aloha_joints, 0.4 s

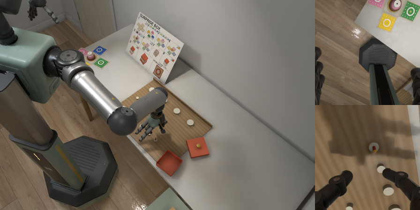R joints 85 126 -114 118 -63 -10 -57, 136 -577 83, -1 1 -100, -72 69 1, 44, tips 0 -31 145, 23 102 129, 0 30 147, -23 102 129. L joints 131 39 -108 117 -84 32 -105, 448 182 396, 0 0 -100, 0 -100 0, 126, tips 0 76 145, 23 -74 147, 0 -74 147, -23 -74 147. Torso joints 806. Base. Camera -494 -779 1252, 55 17 -82, 31 -95 1
[2.293, 0.679, -1.888, 2.046, -1.461, 0.562, -1.834, 1.00, 0.000, 0.076, 0.145, 0.023, -0.074, 0.147, 0.000, -0.074, 0.147, -0.023, -0.074, 0.147, 1.480, 2.192, -1.996, 2.052, -1.105, -0.169, -0.998, 0.35, 0.000, -0.031, 0.145, 0.023, 0.102, 0.129, 0.000, 0.030, 0.147, -0.023, 0.102, 0.129, 0.806, 0.000, 0.000, 0.000]

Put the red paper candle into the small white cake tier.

[2.292, 0.679, -1.889, 2.045, -1.460, 0.560, -1.834, 1.00, 0.000, 0.076, 0.145, 0.023, -0.074, 0.147, 0.000, -0.074, 0.147, -0.023, -0.074, 0.147, 1.488, 2.230, -2.045, 1.986, -1.057, -0.159, -1.098, 0.35, 0.000, -0.032, 0.145, 0.023, 0.102, 0.129, 0.000, 0.031, 0.147, -0.023, 0.102, 0.130, 0.807, 0.000, 0.000, 0.000]
